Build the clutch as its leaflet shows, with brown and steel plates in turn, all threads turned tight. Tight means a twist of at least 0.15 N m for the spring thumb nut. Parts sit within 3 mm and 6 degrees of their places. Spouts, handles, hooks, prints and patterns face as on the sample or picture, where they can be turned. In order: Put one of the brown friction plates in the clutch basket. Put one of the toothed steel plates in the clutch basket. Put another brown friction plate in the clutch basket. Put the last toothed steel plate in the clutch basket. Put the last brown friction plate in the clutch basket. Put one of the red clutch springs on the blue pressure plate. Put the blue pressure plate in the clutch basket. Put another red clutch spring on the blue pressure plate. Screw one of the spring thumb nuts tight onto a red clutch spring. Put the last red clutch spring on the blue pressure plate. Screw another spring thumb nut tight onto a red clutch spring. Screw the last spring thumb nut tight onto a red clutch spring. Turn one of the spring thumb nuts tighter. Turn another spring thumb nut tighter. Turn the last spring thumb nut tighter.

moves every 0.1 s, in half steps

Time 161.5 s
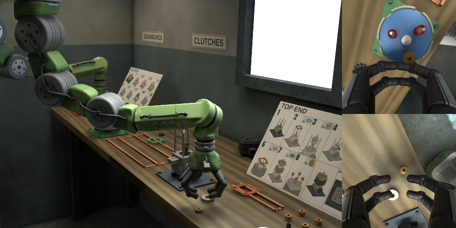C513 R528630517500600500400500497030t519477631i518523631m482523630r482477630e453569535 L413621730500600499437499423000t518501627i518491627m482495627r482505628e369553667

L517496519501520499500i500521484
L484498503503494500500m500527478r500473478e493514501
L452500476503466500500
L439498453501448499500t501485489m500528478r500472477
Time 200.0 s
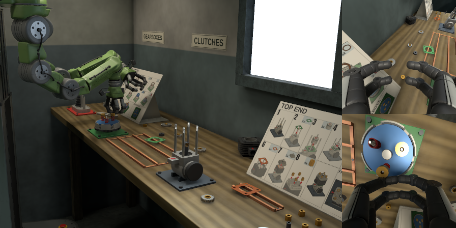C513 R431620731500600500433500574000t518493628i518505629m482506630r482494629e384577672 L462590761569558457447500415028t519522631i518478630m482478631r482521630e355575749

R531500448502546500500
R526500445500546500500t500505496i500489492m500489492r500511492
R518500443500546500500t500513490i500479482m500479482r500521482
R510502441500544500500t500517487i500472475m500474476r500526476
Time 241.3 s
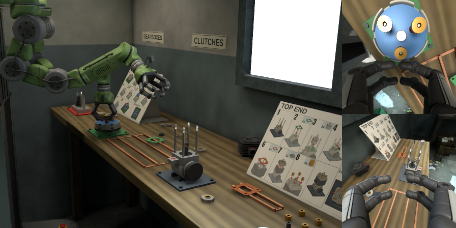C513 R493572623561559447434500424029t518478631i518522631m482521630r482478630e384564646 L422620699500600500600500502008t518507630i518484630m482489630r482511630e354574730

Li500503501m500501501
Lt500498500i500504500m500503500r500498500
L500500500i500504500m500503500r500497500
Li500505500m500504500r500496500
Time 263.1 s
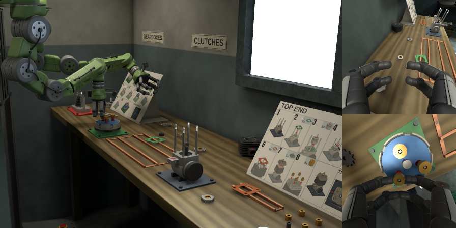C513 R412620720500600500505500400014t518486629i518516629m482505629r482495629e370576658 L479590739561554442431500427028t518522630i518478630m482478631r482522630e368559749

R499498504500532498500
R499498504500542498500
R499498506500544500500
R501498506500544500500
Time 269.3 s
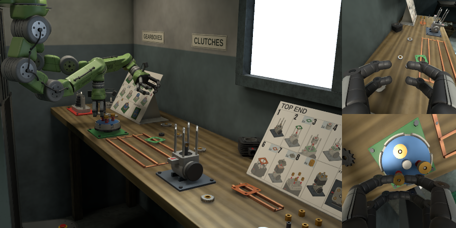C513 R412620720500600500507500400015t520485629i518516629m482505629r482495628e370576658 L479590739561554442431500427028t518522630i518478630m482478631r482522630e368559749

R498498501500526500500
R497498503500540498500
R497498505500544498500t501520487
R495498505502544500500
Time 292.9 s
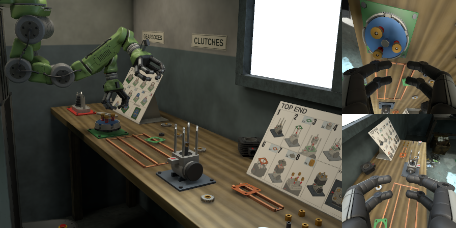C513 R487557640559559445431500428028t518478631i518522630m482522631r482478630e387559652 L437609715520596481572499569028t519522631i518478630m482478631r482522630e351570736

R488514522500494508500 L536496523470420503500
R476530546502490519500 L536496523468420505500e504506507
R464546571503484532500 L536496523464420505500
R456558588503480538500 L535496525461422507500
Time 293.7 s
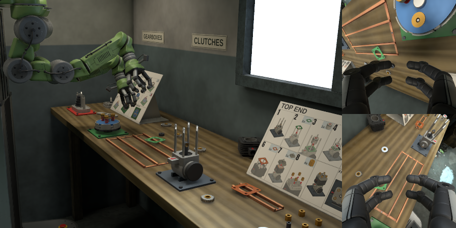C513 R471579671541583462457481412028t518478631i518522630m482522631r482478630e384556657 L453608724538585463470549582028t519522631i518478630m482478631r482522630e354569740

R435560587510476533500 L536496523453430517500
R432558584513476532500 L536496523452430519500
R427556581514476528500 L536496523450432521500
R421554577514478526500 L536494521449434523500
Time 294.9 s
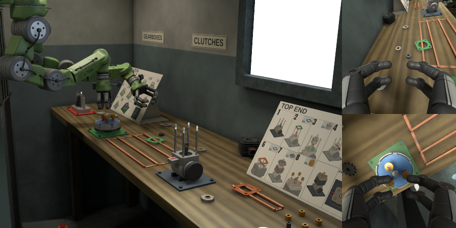C513 R419610716504600496504495400028t518478631i518522630m482522631r482478630e372565658 L477605737559557443424516437028t519522631i518478630m482478631r482522630e366565748

R445524532510492509500 L518498511467474517500
R460514521509494506500 L513498507478482513500
R477506511505498505500 L506498501488492507500
hold
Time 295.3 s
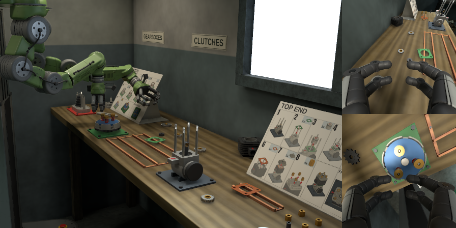C513 R412613720500600499507499400028t518478631i518522630m482522631r482478630e370568657 L479605739561554442431500428028t519522631i518478630m482478631r482522630e369564750

hold
R500500498 L498498500500500498500
hold
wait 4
L499498496
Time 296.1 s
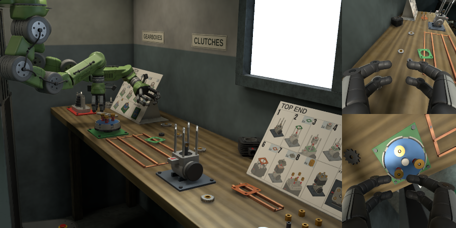C513 R412613720500600500507500400028t518478631i518522630m482522631r482478630e370568658 L479605739561553442431500428028t519522631i518478630m482478631r482522630e369564750

R499500498
hold
hold
R499498498
R499502498
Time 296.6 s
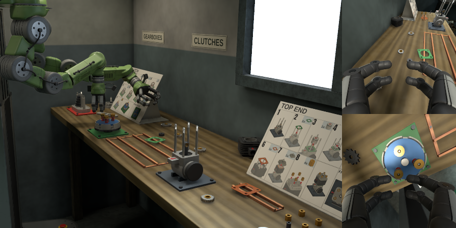C513 R412614720500600500507500400028t518478631i518522630m482522631r482478630e370568657 L479605739561553442431500428028t519522631i518478630m482478631r482522630e369564750

R500516498
R500532498
R501536496
R499530498
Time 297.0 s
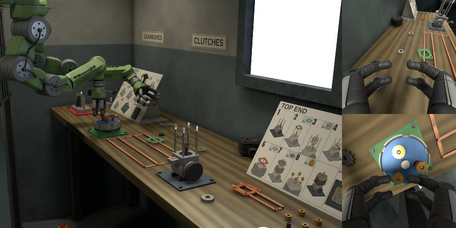C513 R412620720500600499507499400028t518478631i518522630m482522631r482478630e370570657 L479605739561553442431500428028t519522631i518478630m482478631r482522630e369564750

R499516498
hold
hold
hold
R496498501
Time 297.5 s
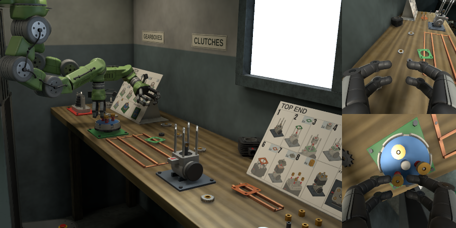C513 R412621720500600500507500400028t518478631i518522630m482522631r482478630e370571657 L479605739561553442431500428028t519522631i518478630m482478631r482522630e368564750

R495498503
hold
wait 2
Rt500505500i500495500m500495500r500505500
hold
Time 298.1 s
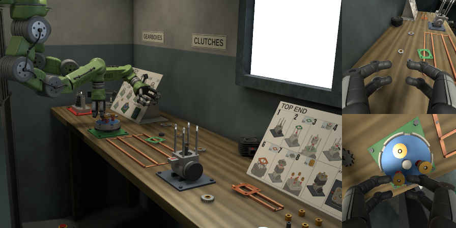C513 R412621720500600500507500400026t518479631i518521630m482521631r482479630e370571657 L479605739561553442431500428028t519522631i518478630m482478631r482522630e369564750

Ri500495500m500495500r500505500
R498500500t500503500i500495500m500495500r500505500
Rt500498500i500501500m500495500r500505500
Ri500501500m500495500r500505500
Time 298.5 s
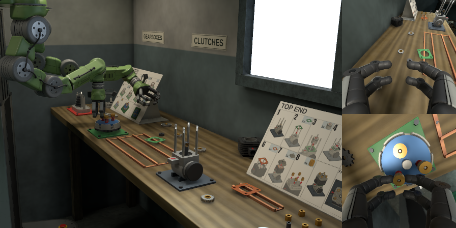C513 R412621720500600500507500400019t518483631i518518631m482514631r482486631e370571657 L479605739561553442431500428028t519522631i518478630m482478631r482522630e369564750

Rm500495500r500505500
Rm500495500r500505500
Rm500495500r500505500
Rm500495500r500505500
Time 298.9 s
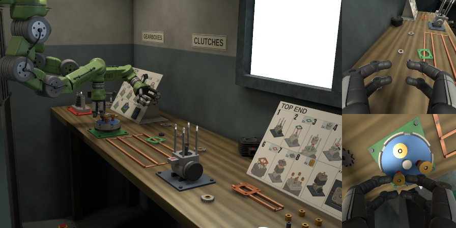C513 R412621720500600500507500400022t518481631i518519631m482509631r482491631e370571657 L479605739561553442431500428028t519522631i518478630m482478631r482522630e369564750

Rt500502500m500498500r500502500
Rt500510496i500487494m500489493r500510493
Rt500518490i500476485m500479483r500521483
Rt500521485i500470477m500473475r500527475
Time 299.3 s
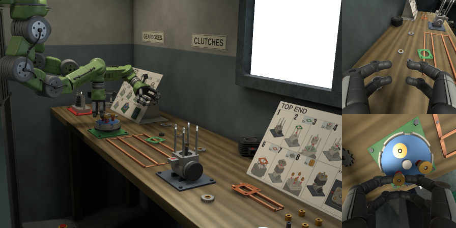C513 R412621720500600500507500400016t518485630i518516630m482505629r482495629e370572657 L479605739561553442431500428028t519522631i518478630m482478631r482522630e369564750

R498498500500508500500t500519486i500472479m500475477r500525477
R498498501500526498500t501520487i500470479m500473477r500527478
R499496506500540498500i500471480
R499496506500544500500
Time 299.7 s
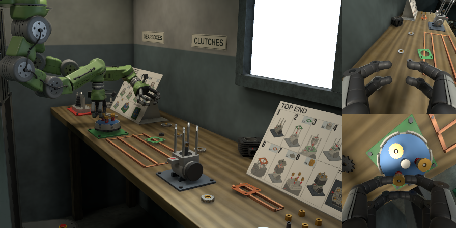C513 R412621721500600500491500400015t518485630i518516629m482505629r482495629e370572657 L479605739561553442431500428028t519522631i518478630m482478631r482522630e368564750

R499496506500544500500r500527477
R505498503500544498500
R507498504500546498500
R508498502500546500500
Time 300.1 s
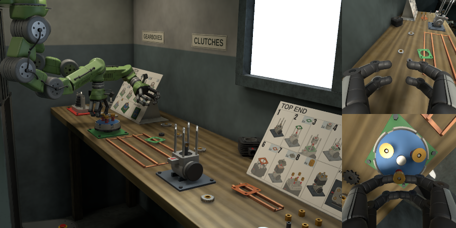C513 R411621723501600500462500408014t519486630i518516629m482505629r482495629e371574659 L479605739561553442431500428028t519522631i518478630m482478631r482522630e369564750

R506498499500536500500
R505498497500520500500t499520485
hold
hold
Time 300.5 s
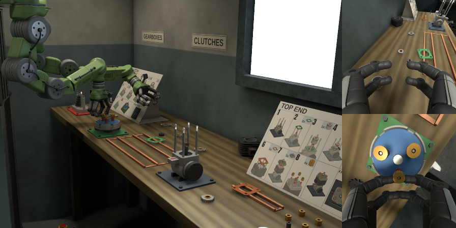C513 R411621724500600500447500415012t517487630i518514629m482505629r482495629e371574660 L479605739561553442431500428028t519522631i518478630m482478631r482522630e369564750

hold
Rt501511494i500484492m500484490r500515490
Rt501500500i500499500m500499500r500501500
Rt500499500i500500501m500501500r500499500
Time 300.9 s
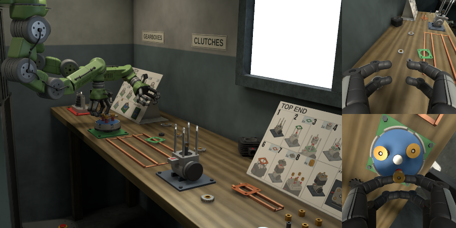C513 R412621724500600500447500415016t518485631i518516630m482506630r482494630e371574660 L479605739561553442431500428028t519522631i518478630m482478631r482522630e369564750

R506500493t500499499i500500499r500499500
Rt500499499i500500499m500501499r500499499
Rt500499499i500501499m500502499r500498499
Rt500492500i500507499m500512500r500488500
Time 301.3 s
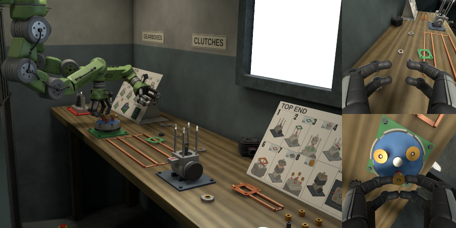C513 R412621723500600500447500415020t517482631i518518630m482508629r482492629e371574660 L480605739561553442431500428028t519522631i518478630m482478631r482522630e369564750

Rt501490501i500509500m500514501r500486501
Rt501493500
Rt501500500i500502501
Rt500504499i500497500r500497500
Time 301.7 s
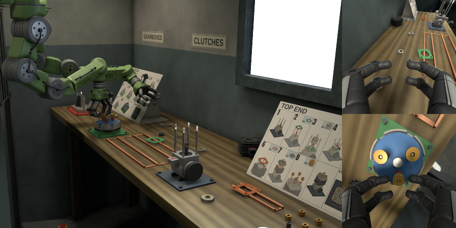C513 R412621723500600500447500415034t518475631i518525630m482521631r482479630e371574660 L479605739561553442431500428028t519522631i518478630m482478631r482522630e369564750

Ri500496501
Rt500502500i500497500r500499500
hold
hold
R498478500t500494500i500506500m500506500r500494500
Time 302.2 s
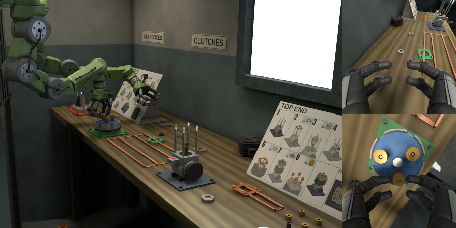C513 R412621723500600500447500415028t518478631i518522630m482522631r482478630e371574660 L479605739561553442431500428028t519522631i518478630m482478631r482522630e369564750

R503456497501498496500t500489501i500511502m500512502r500488502
R525446490501490486500t500486507i500515508m500515508r500485508
R552452480502480476500
R583466471501470461500
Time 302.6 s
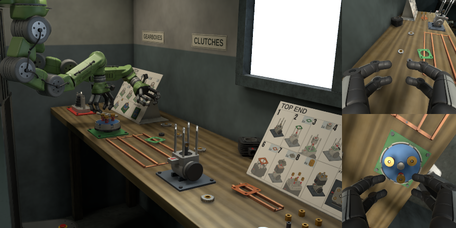C513 R418612721509600501453505412056t518464636i518536637m482536637r482464637e371571659 L479605739561553442431500428028t519522631i518478630m482478631r482522630e368564750

R604480464498462450500
R613488460495460445500
R615490458492460442500
R615488460488462441500
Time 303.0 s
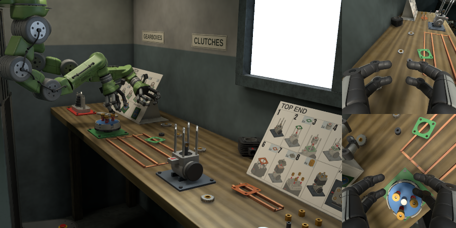C513 R442608714543590506483514403059t518463638i518538638m482538639r482462638e369575653 L479605739561553442431500428028t519522631i518478630m482478631r482522630e369564750

R610490461485464443500t500499501
R601492467486470449500
R585494471486476455500
R565494477488482464500
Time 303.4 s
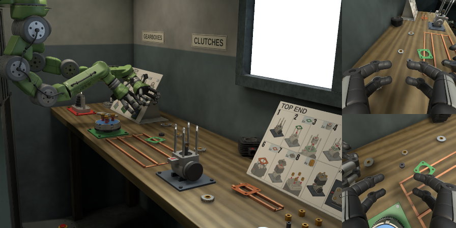C513 R464606707569571510508505400060t518462639i518538638m482538639r482462638e367580649 L479605739561553442431500428028t519522631i518478630m482478631r482522630e368564750

R545496484492488473500
R523498491496494484500
hold
hold
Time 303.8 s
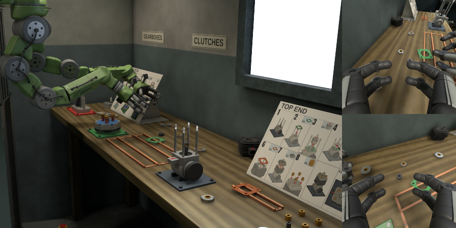C513 R470605705577563511514500401060t518462639i518538638m482538639r482462638e366582648 L479605739561553442431500428028t519522631i518478630m482478631r482522630e368564750

hold
hold
hold
hold
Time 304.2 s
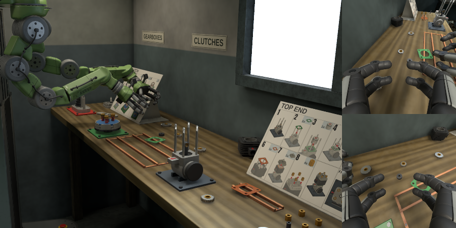C513 R470605705577563511514500401060t518462639i518538638m482538639r482462638e366582647 L479605739561553442431500428028t519522631i518478630m482478631r482522630e369564750

hold
hold
hold
hold
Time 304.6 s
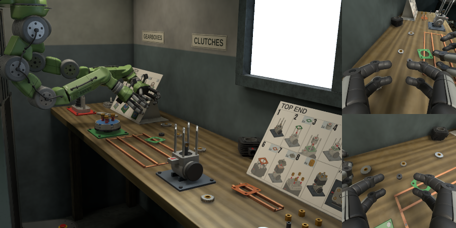C513 R470605705577563511514500401060t518462639i518538638m482538639r482462638e366582647 L479605739561553442431500428028t519522631i518478630m482478631r482522630e369564750

done
